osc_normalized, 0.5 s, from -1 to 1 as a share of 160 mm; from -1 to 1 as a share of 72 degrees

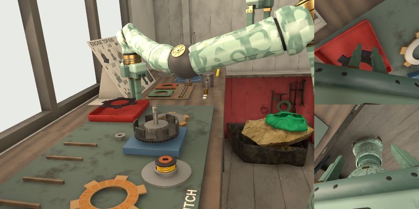R 407 -64 1023, 0 0 -100, 0 -100 0, 110. L 674 317 827, -2 0 -100, -98 18 2, 23. Base. Camera -60 895 1081, 70 -65 -30, -69 -72 -7

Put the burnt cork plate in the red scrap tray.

[0.000, 0.000, 0.000, 0.000, 0.000, 0.000, -1.00, 0.056, -0.026, -0.029, 0.001, 0.001, -0.025, 1.00, 0.000, 0.000, 0.000]
